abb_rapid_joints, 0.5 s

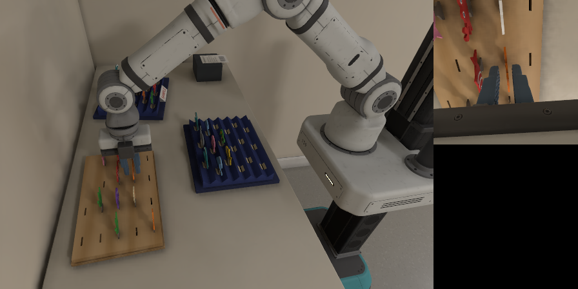R joints -2 46 80 -1 53 92, 694 25 66, 0 -1 -100, -100 -2 0, 16. Torso joints 503. Base. Camera 621 550 590, -20 -73 -65, -97 22 6
MoveAbsJ [-2.5,46.4,80.3,-0.6,53.4,91.5], vmax, fine, tool0;
g_MoveTo 16.2;
Set_torso [502.6];
Set_base [0.0,0.0,0.0];

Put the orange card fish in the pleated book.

MoveAbsJ [-2.4,46.6,80.5,-0.5,52.9,91.3], vmax, fine, tool0;
g_MoveTo 1.5;
Set_base [0.1,0.0,0.0];
